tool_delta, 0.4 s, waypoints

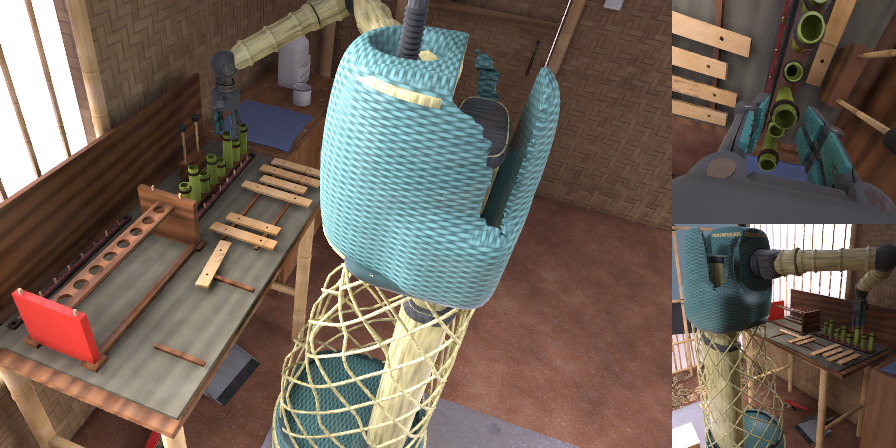R -279 907 1546, 0 100 1, -94 0 33, 47. Base. Camera 1084, 6 64 77, 99 -10 0

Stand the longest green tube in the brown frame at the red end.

R500500504500500500499 B500500500
